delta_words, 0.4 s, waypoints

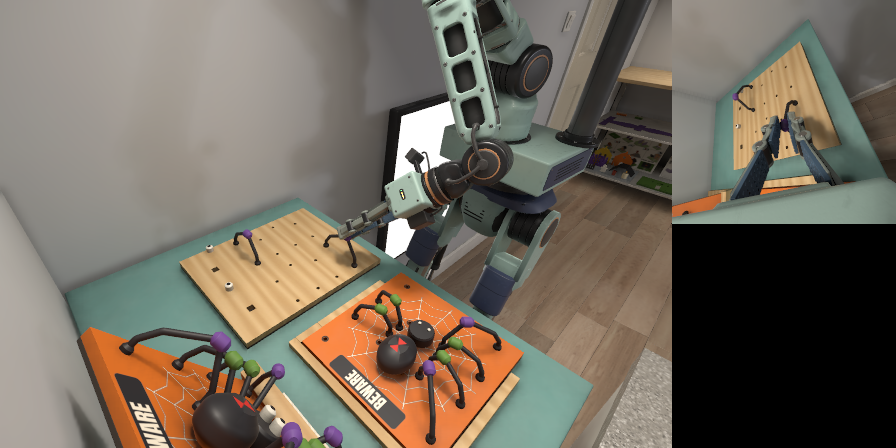R 36 412 577, -71 66 26, 65 47 59, 15. Camera 486, 1 57 82, 100 -2 0

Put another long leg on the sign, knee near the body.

R up 3 close 6
